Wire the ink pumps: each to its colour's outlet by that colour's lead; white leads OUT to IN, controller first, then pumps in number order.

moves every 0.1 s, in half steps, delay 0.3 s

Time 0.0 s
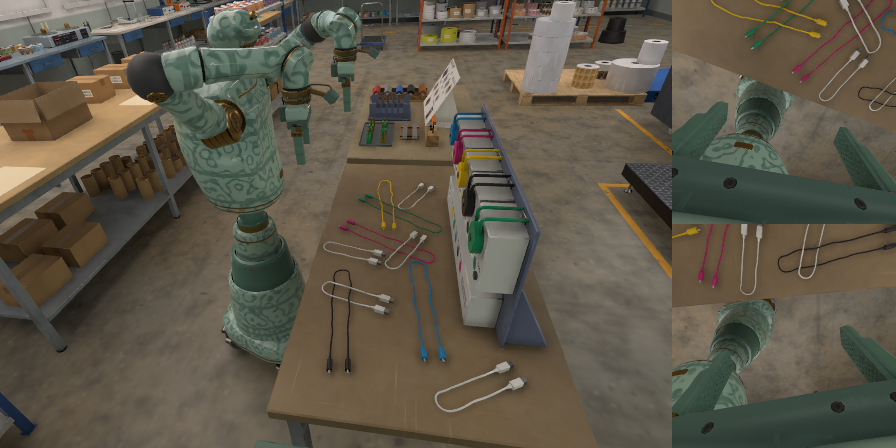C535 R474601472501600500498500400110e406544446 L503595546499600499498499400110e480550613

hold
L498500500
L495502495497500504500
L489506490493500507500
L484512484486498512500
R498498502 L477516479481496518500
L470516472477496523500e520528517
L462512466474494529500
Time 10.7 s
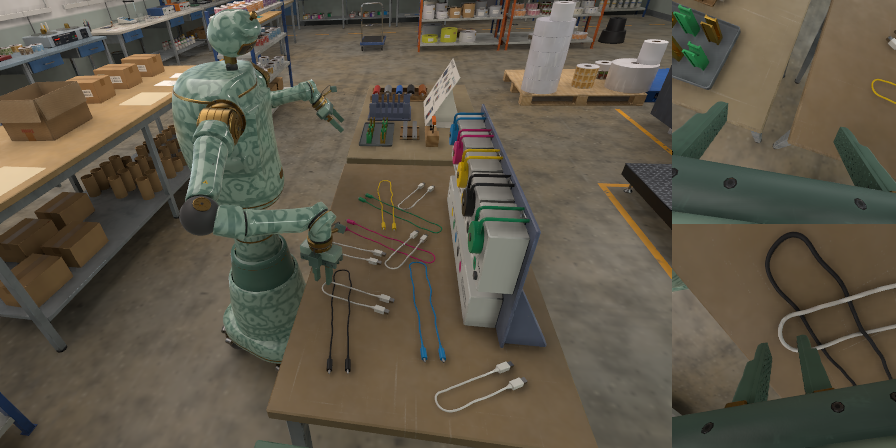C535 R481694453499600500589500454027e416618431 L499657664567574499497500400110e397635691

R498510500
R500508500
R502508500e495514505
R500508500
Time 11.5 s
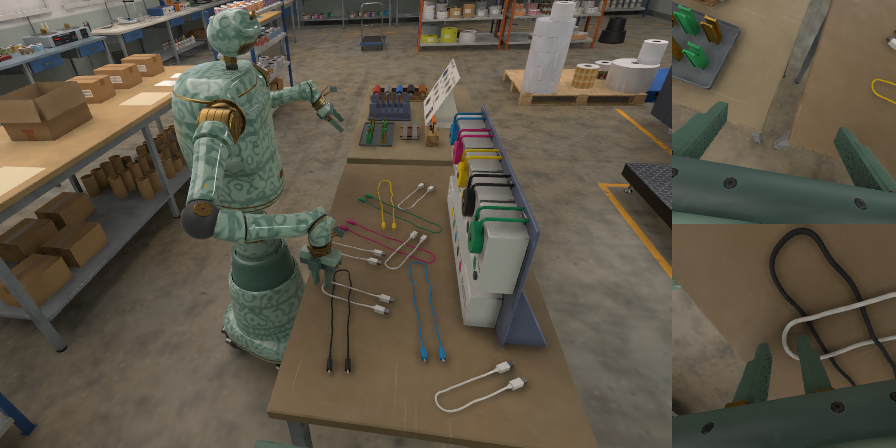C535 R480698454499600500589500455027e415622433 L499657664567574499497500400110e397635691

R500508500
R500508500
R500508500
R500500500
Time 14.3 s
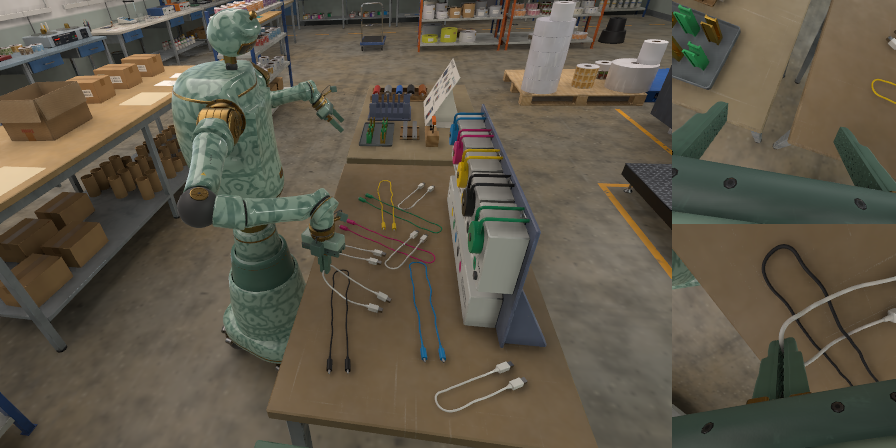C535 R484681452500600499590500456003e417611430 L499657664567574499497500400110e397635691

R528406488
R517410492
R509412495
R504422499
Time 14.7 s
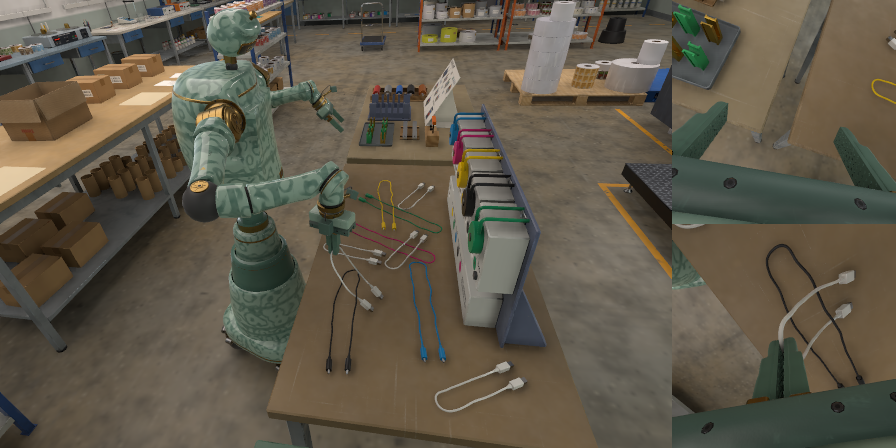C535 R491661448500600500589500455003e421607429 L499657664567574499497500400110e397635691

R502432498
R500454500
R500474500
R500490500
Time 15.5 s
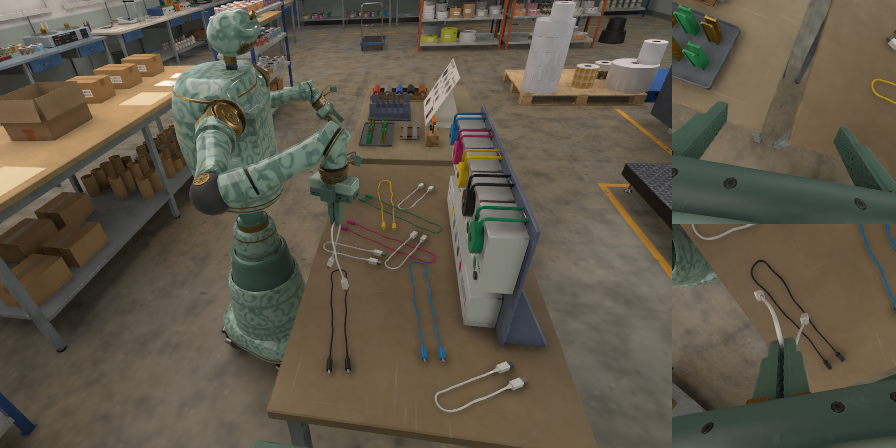C535 R493638448500600499590500455003e426603429 L499657664567574499497500400110e397635691

hold
hold
hold
hold
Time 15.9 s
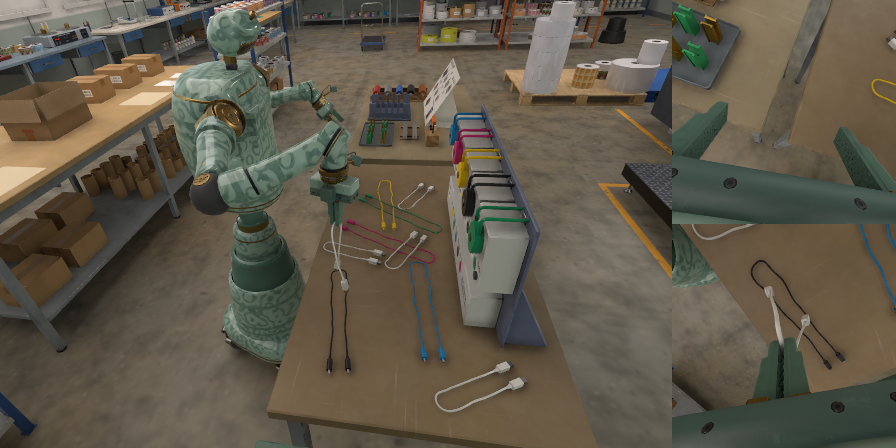C535 R493638448500600499590500455003e426603429 L499657664567574499497500400110e397635691

hold
hold
hold
hold
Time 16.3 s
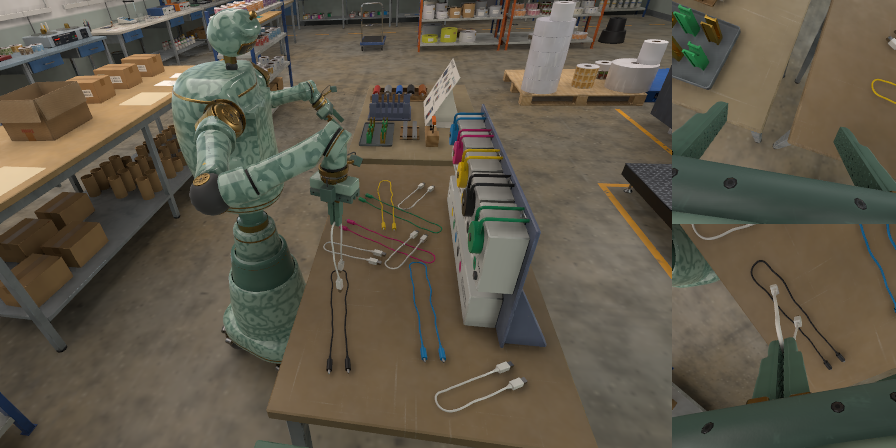C535 R493638448500600499590500455003e426603429 L499657664567574499497500400110e397635691

hold
hold
hold
hold
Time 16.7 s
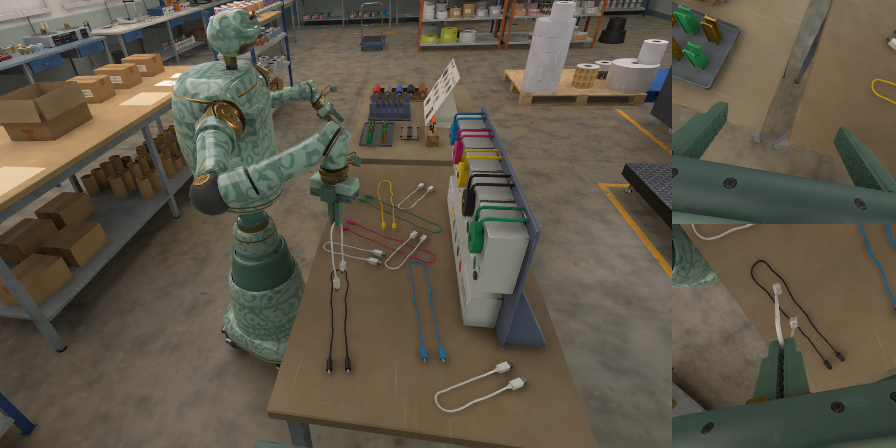C535 R493638448500600499590500455003e426603429 L499657664567574499497500400110e397635691

hold
hold
hold
hold
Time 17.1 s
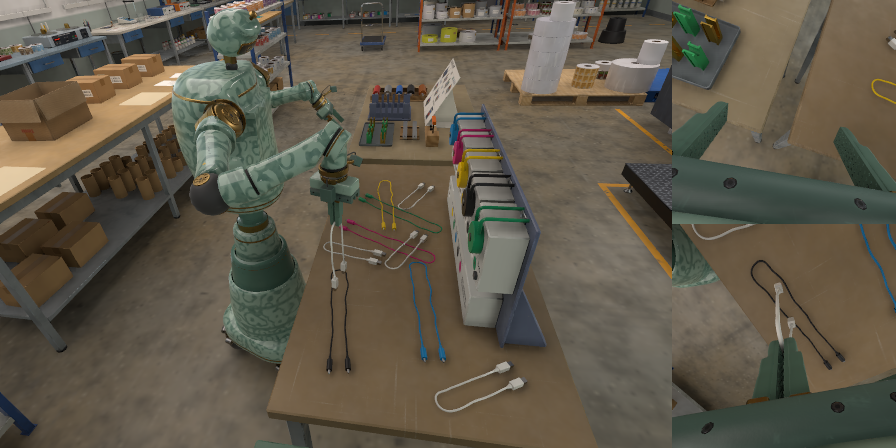C535 R493638448500600499590500455003e426603429 L499657664567574499497500400110e397635691

hold
hold
hold
R506500499502502500500
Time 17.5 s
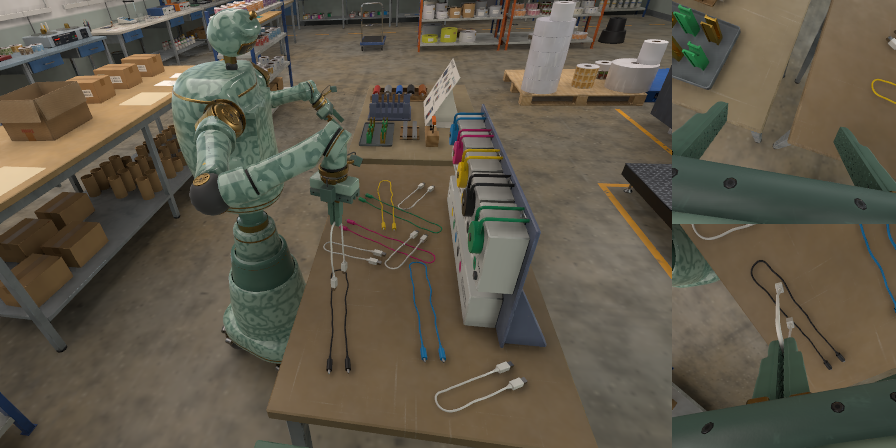C535 R493638448500600499590500455003e426603429 L499657664567574499497500400110e397635691

R519504495504506499500
R548514487507512495500
R577522481509520493500
R598526475511530491500
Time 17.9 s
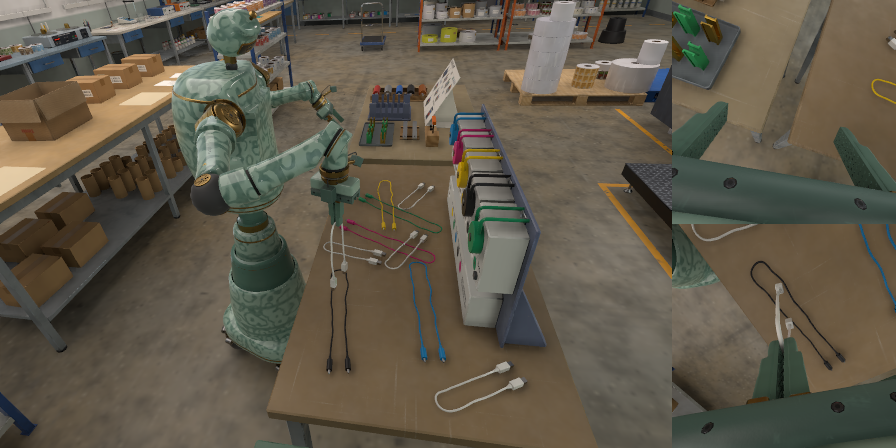C535 R494638447499600500589501454003e427603429 L499657664567574499497500400110e397635691

R606526477514536488500e579552541
R594522491514542484500e563546539
R574514508515546480500e534538529
R549506527516550474500
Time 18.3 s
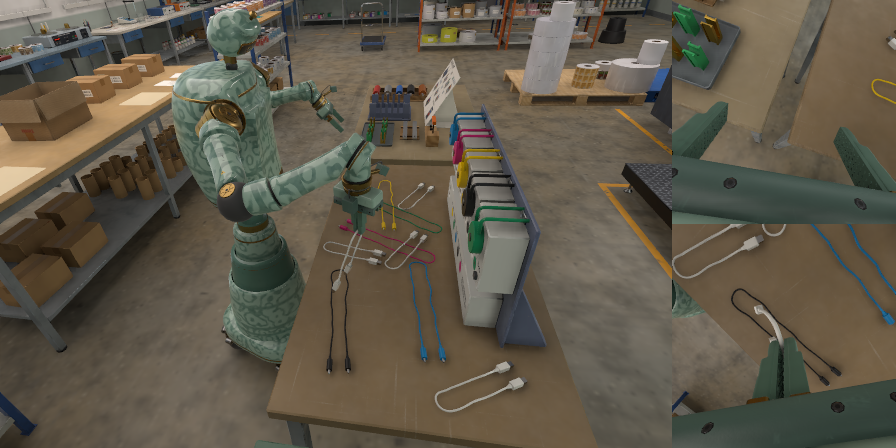C535 R511643443504600508580501440003e438611434 L499657664567574499497500400110e397635691

R524502544519550466500
R504498555520548460500
R491496561520544458500e417544488
R479494560515544462500e416546496
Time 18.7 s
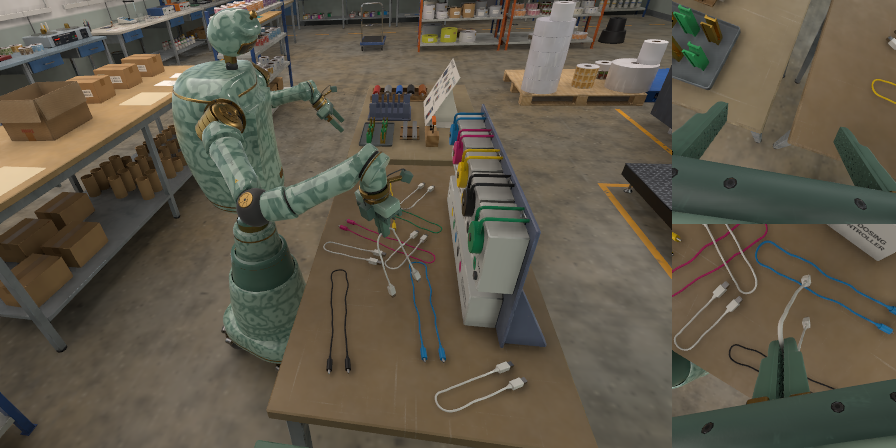C535 R525646446523596516556500417003e446619440 L499658664567574499497500400110e397635691

R466492554510546469500e423538499
R448486541504550486500e441500490
R431482529501550506500e465456475
R418476521501548524500
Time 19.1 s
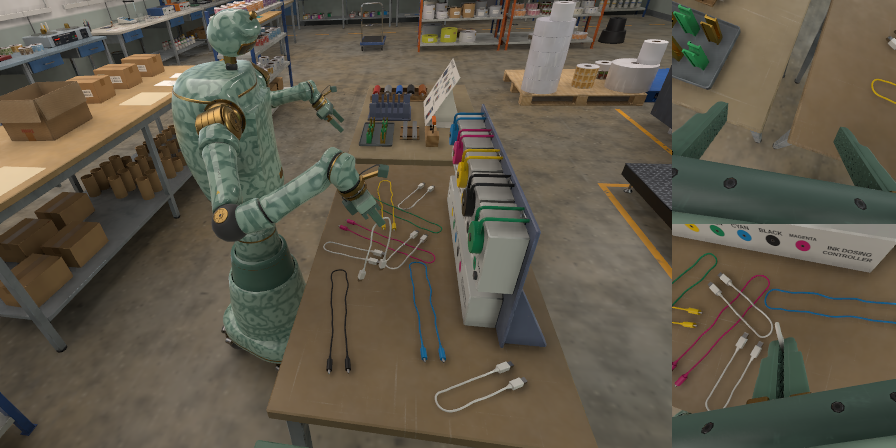C535 R522645458553583514525500403003e430628438 L499657664567574498497500400110e397635691

R411476516503546539500
R410476510506542543500
R417476504509538540500
R439482502508526529500
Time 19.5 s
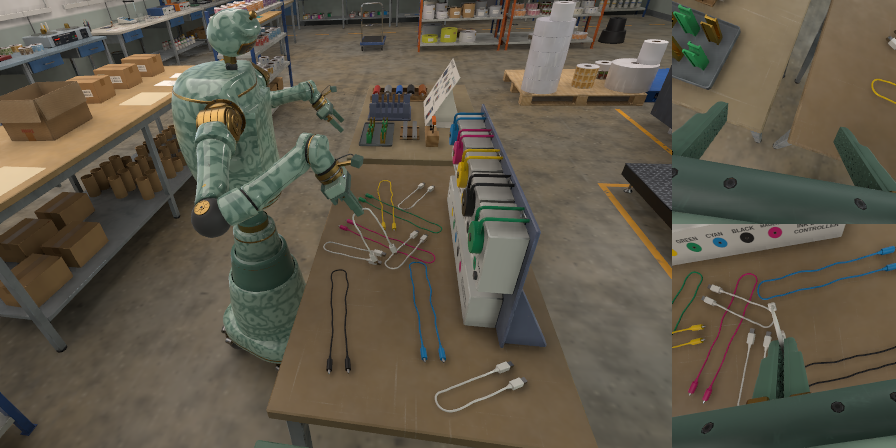C535 R507641464550587496490501400003e421621433 L499657664567574499497500400110e397635691

R466488499504514517500
R484496498501506508500
hold
hold
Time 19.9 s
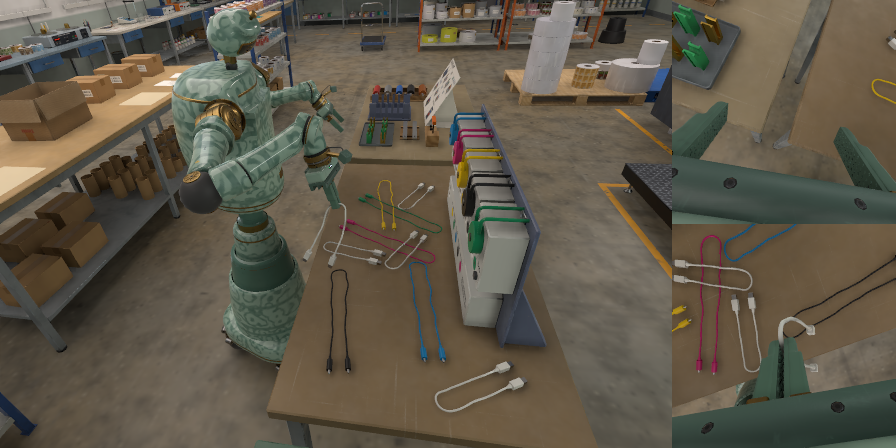C535 R493637466527596492468501405003e422601428 L499657665567574499497500400110e397635691

hold
hold
hold
hold
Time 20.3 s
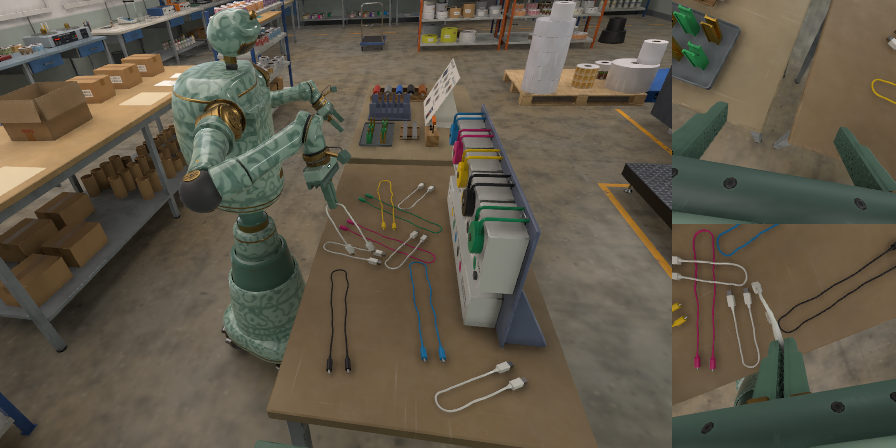C535 R492637466525597491466500406003e422600428 L499657664567574499497500400110e397635691

R500498500 B503493504
B508480511
B513465518
B517454523
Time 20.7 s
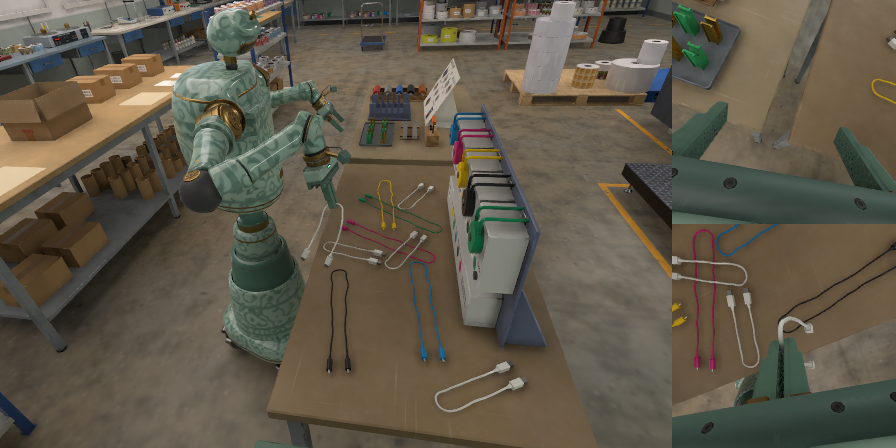C535 R492637466525597491467500406003e422600428 L499657664567574499497500400110e397635691

B520449527
B521449527
B518455524
B514464519
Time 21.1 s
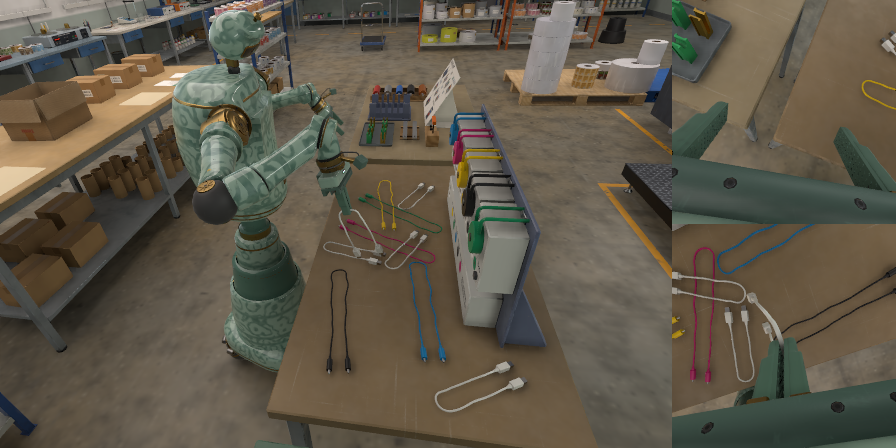C535 R503637455525597493472500404003e433601417 L499657654567574502503500400110e396635677

R498498502500500500500 B508479511
hold
hold
hold
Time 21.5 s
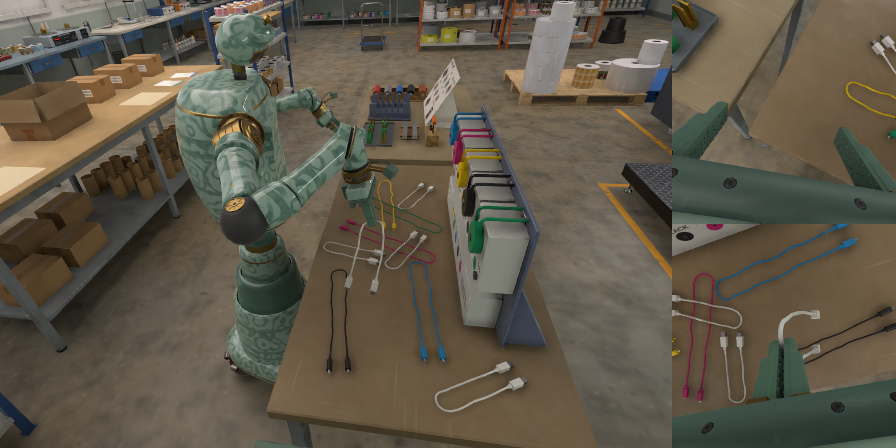C535 R517637444525597495478500402003e450601400 L501657642566574507510501400110e395635658

hold
hold
hold
hold
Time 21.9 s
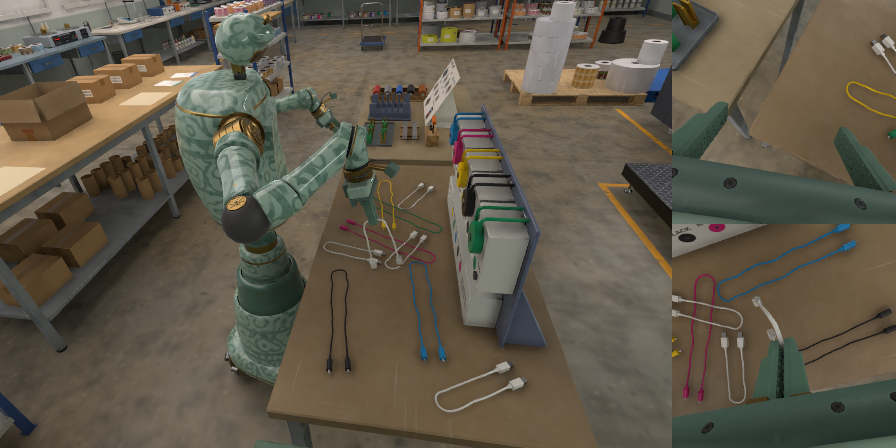C535 R517637444525597494478500402003e452601399 L500658643567574507510500400110e395635656

hold
hold
hold
hold
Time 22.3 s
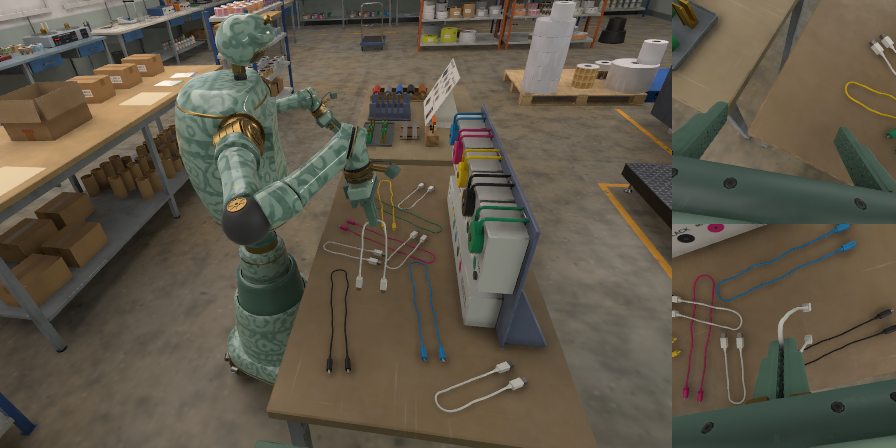C535 R517637444525597494478500402003e452601398 L500657642567574507510500400110e395635656

hold
R508502499
R521508497
R546522492
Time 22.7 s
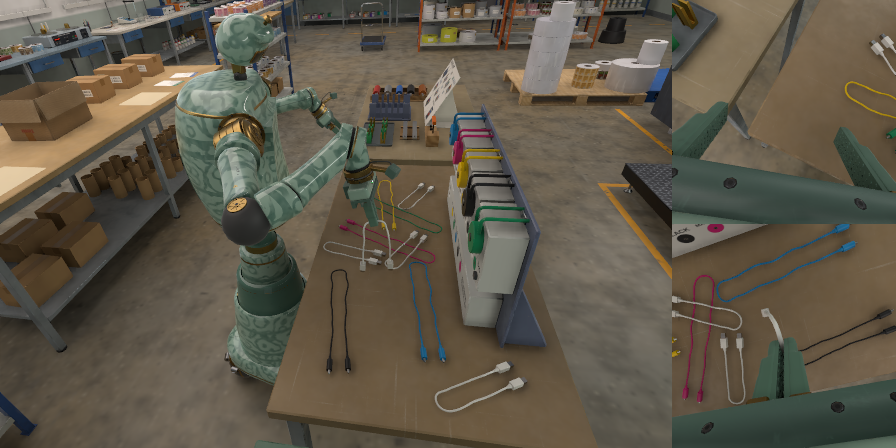C535 R517637444525597494478500402003e452601398 L500657642567574507510500400110e395635656

R564534487
R558548478499500504500
R537554467499500506500e512546516
R509552449501500506500e484524502
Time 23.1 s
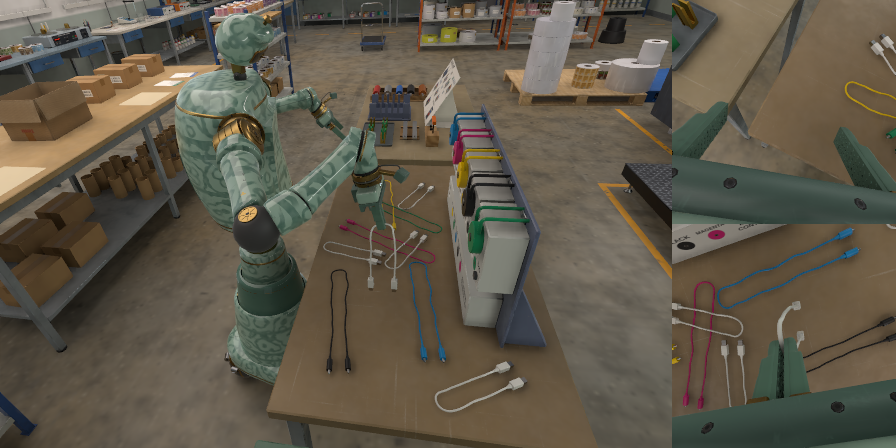C535 R524640443525597495478500402003e456607400 L500657642567574507510500400110e395635656

R489542434501500506500e461502488
R481528423501500506500
R479520418501500506500
R479516416e458482486
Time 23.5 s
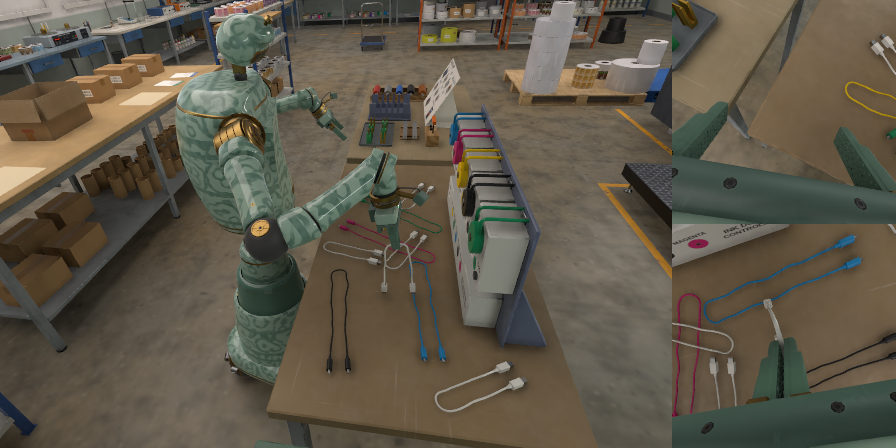C535 R530651434521598496478500402003e459616403 L500657642567574507510500400110e395635656

R479516416499500504500e463502493
R477520418499500506500e472522500
R479526420501500506500e479532505
R480540428501500506500e484538510
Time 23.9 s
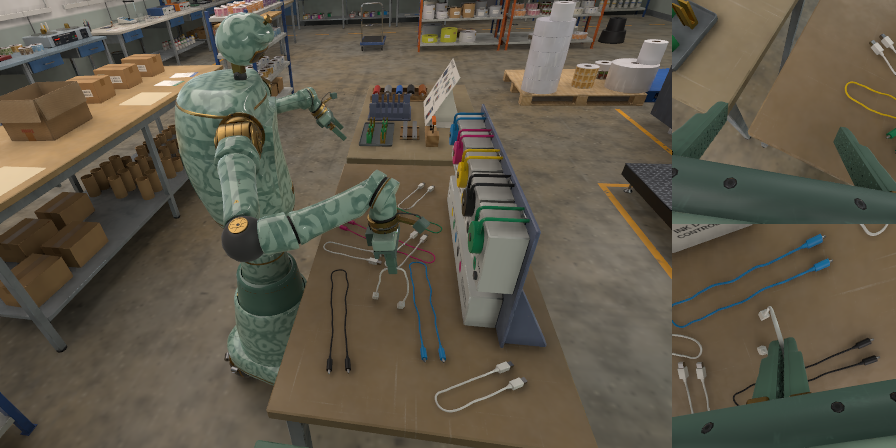C535 R526655417517598497478500402003e449612400 L500657642567574507510500400110e395635656

R481552435499500506500e490536511
R482558439499500506500e494538513
R484560441499500506500
R486560443499500506500
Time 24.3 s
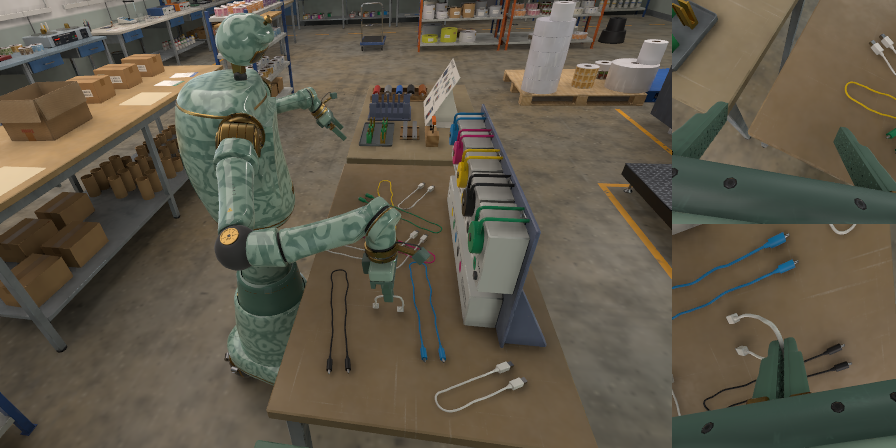C535 R522662401513599498479501402003e444618401 L500657642567574507510500400110e395635656

R487558450499500504500
R489554452499500504500
R488552456
R490550456500500502500
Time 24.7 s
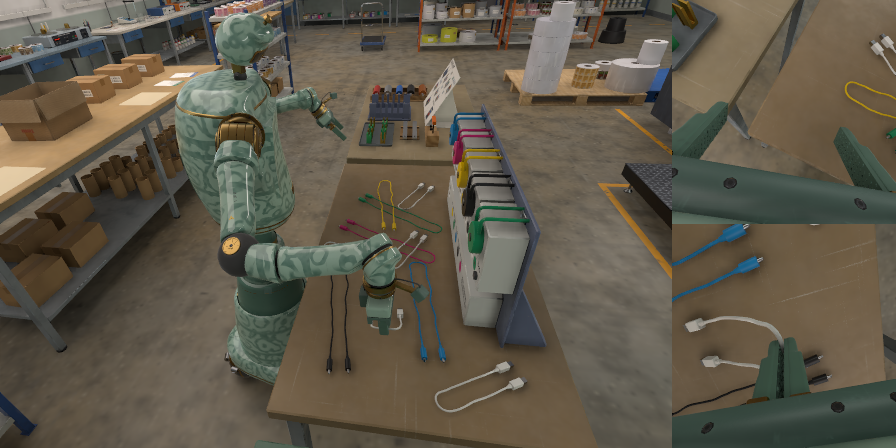C535 R519675389509600498479500402003e443625403 L500657642567574507510500400110e395635656

R490550456500500502500
R490550454499500504500
R490550456
R490546458500500502500
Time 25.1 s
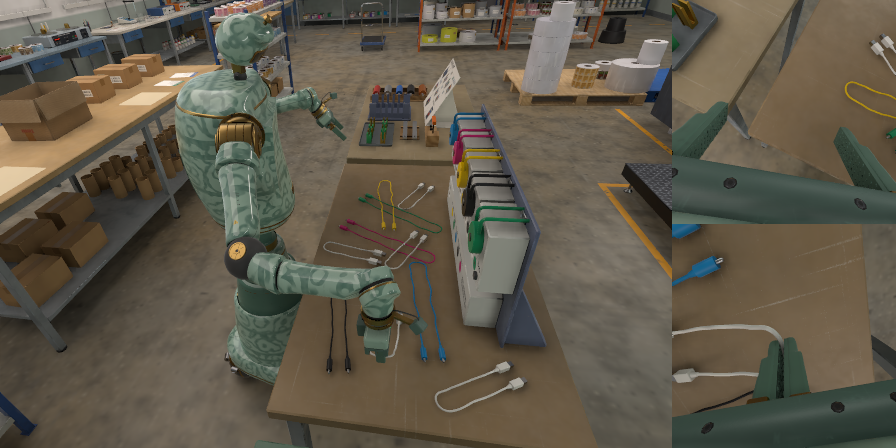C535 R517686379507600499479500402003e445629406 L500657642567574507510500400110e395635656

R491542462500500502500
R495528475
R498514488
R501504496
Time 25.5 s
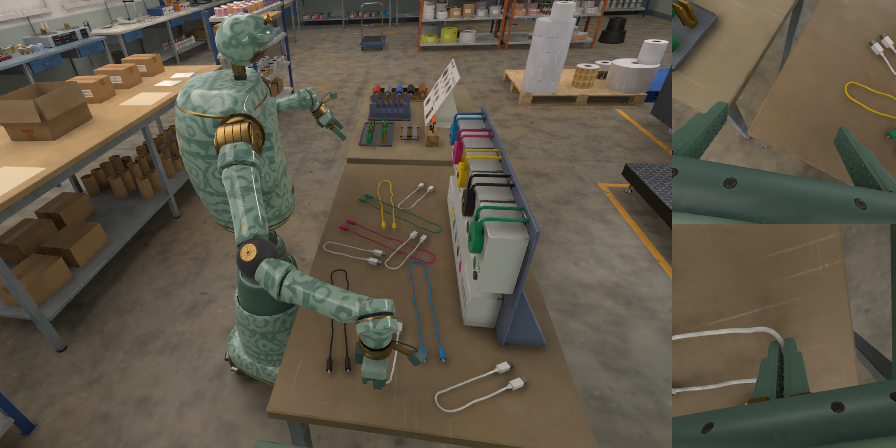C535 R514696370504600500479500402003e450632408 L500657642567574507510500400110e395635656

hold
hold
hold
R500498500500500500529
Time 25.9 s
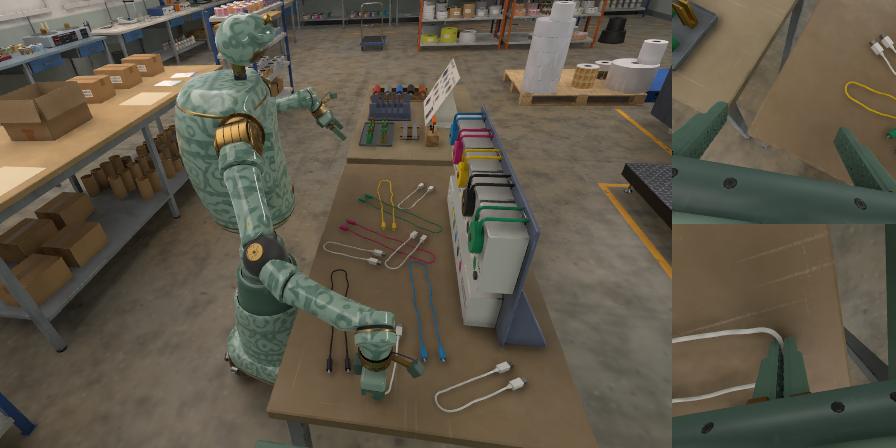C535 R514699367504600499479500402003e454632409 L500657642567574507510500400110e395635656

hold
hold
hold
R500492500
R500480500
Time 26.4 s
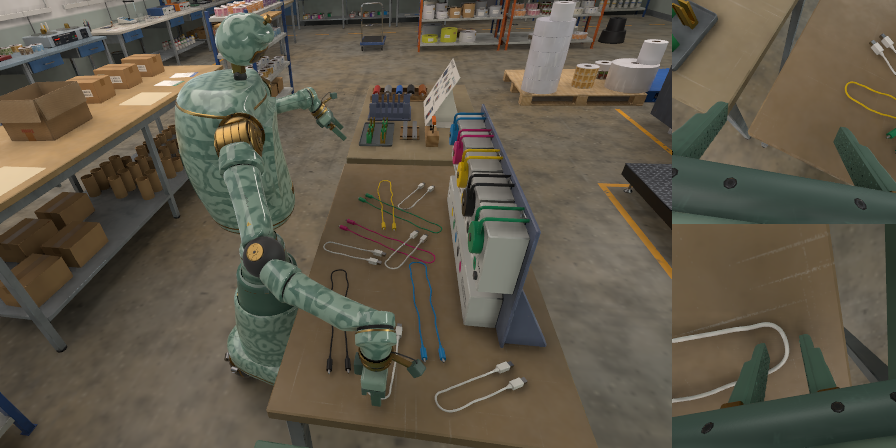C535 R514699367504600499479500402032e454632409 L500657642567574507510500400110e395635656

R500456500
R500424500
R500420502
R500438502
